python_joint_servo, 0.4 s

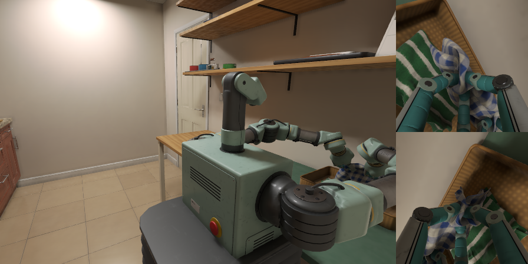R joints 96 17 -99 65 -141 64 44, 794 -117 144, 76 1 -65, -65 0 -76, 7, tips 0 -11 145, 2 6 144, -16 7 143. L joints 99 3 -107 54 -134 62 50, 794 22 144, 76 0 -65, 65 0 76, 6, tips 0 11 143, 4 -6 144, -14 -4 142. Torso joints 261. Base. Camera -329 -415 546, 50 84 -24, 86 -51 1
right.servo_j([1.674, 0.305, -1.728, 1.126, -2.463, 1.123, 0.766])
right.gripper.move(0.007)
right.move_thumb(0.000, -0.011, 0.145)
right.move_index(0.002, 0.006, 0.144)
right.move_middle(-0.016, 0.007, 0.143)
left.servo_j([1.725, 0.060, -1.875, 0.946, -2.345, 1.090, 0.865])
left.gripper.move(0.006)
left.move_thumb(0.000, 0.011, 0.143)
left.move_index(0.004, -0.006, 0.144)
left.move_middle(-0.014, -0.004, 0.142)
torso.move(0.261)
base.move(0.000, 0.000, 0.000)

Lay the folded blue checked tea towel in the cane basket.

right.servo_j([1.683, 0.321, -1.744, 1.174, -2.352, 1.228, 0.683])
right.gripper.move(0.009)
right.move_thumb(0.000, 0.008, 0.133)
right.move_index(-0.019, -0.011, 0.124)
right.move_middle(0.006, -0.003, 0.130)
left.servo_j([1.729, 0.082, -1.871, 1.006, -2.243, 1.186, 0.786])
left.move_thumb(0.000, -0.006, 0.133)
left.move_index(-0.018, 0.010, 0.125)
left.move_middle(0.005, 0.003, 0.130)
